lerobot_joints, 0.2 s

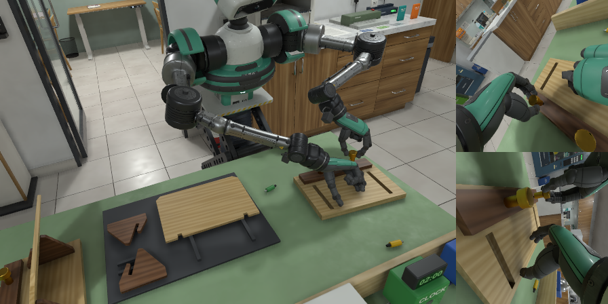R joints 93 24 -103 78 105 -21 -70, 619 57 36, 56 15 -81, -17 98 6, 70, tips 14 4 125, 23 89 126, 7 89 125, -10 40 66, -21 39 59. L joints 95 39 -96 111 50 -104 120, 513 159 83, 1 3 -100, -64 -77 -3, 19, tips 15 -29 124, 24 -64 125, 6 -64 125, -10 -43 56, -22 -42 51. Torso joints 193. Base. Camera 1116 -506 665, -77 31 -55, 42 90 -8
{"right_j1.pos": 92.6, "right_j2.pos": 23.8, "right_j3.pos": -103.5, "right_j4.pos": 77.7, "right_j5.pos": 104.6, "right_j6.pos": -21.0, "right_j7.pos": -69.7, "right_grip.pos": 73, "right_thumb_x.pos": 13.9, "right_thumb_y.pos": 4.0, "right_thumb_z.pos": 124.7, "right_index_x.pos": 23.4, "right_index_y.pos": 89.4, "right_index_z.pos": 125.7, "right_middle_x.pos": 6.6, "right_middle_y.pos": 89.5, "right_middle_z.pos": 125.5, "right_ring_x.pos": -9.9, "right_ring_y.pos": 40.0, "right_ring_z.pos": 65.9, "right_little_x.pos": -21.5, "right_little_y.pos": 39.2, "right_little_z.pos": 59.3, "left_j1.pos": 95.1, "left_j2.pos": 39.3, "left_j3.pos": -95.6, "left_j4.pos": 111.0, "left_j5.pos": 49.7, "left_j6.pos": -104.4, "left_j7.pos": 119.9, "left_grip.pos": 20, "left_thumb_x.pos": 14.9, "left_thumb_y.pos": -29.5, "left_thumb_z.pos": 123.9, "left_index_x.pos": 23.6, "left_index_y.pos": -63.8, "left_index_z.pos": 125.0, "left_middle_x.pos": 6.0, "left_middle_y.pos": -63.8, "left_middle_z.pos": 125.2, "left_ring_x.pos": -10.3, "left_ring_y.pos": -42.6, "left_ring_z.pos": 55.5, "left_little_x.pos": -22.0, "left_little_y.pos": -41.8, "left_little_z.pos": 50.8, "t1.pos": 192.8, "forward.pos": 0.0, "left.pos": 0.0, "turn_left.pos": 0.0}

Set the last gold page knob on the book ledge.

{"right_j1.pos": 92.0, "right_j2.pos": 23.4, "right_j3.pos": -103.5, "right_j4.pos": 76.9, "right_j5.pos": 104.9, "right_j6.pos": -21.4, "right_j7.pos": -70.4, "right_grip.pos": 66, "right_thumb_x.pos": 15.9, "right_thumb_y.pos": 12.0, "right_thumb_z.pos": 124.7, "right_index_x.pos": 23.4, "right_index_y.pos": 85.4, "right_index_z.pos": 125.7, "right_middle_x.pos": 6.6, "right_middle_y.pos": 84.5, "right_middle_z.pos": 124.5, "right_ring_x.pos": -10.0, "right_ring_y.pos": 40.1, "right_ring_z.pos": 65.7, "right_little_x.pos": -21.5, "right_little_y.pos": 39.2, "right_little_z.pos": 58.3, "left_j1.pos": 95.1, "left_j2.pos": 39.2, "left_j3.pos": -95.6, "left_j4.pos": 110.8, "left_j5.pos": 49.8, "left_j6.pos": -104.3, "left_j7.pos": 119.7, "left_grip.pos": 5, "left_thumb_x.pos": 16.4, "left_thumb_y.pos": -43.8, "left_thumb_z.pos": 119.3, "left_index_x.pos": 22.0, "left_index_y.pos": -55.4, "left_index_z.pos": 123.2, "left_middle_x.pos": 6.0, "left_middle_y.pos": -57.5, "left_middle_z.pos": 122.9, "left_ring_x.pos": -10.4, "left_ring_y.pos": -42.9, "left_ring_z.pos": 55.2, "left_little_x.pos": -21.2, "left_little_y.pos": -41.0, "left_little_z.pos": 51.3, "t1.pos": 192.5, "forward.pos": 0.1, "left.pos": 0.0, "turn_left.pos": 0.0}
